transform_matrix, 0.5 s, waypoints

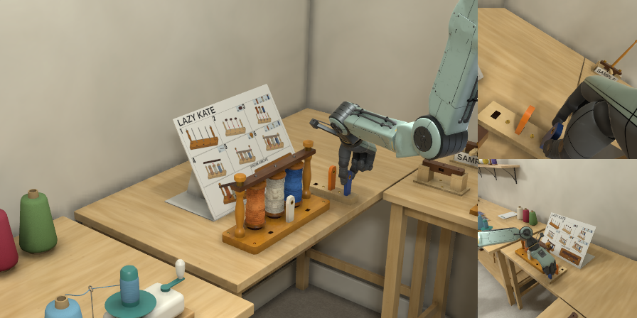R 589 -154 79, 14 3 -99, 25 -97 1, 13, tips 20 32 149, 21 75 150, 8 52 90, -13 48 80. Base. Camera -879 1332 1013, 74 -55 -39, -59 -80 1
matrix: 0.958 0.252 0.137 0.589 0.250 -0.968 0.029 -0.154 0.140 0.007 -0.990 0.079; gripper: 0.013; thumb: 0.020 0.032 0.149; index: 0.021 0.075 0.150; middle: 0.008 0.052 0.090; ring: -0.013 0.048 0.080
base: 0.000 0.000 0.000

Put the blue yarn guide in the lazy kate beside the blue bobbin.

matrix: 0.958 0.252 0.137 0.588 0.250 -0.968 0.029 -0.154 0.139 0.007 -0.990 0.092; gripper: 0.000; thumb: 0.021 0.048 0.145; index: 0.023 0.059 0.146; middle: 0.008 0.051 0.082; ring: -0.013 0.049 0.074
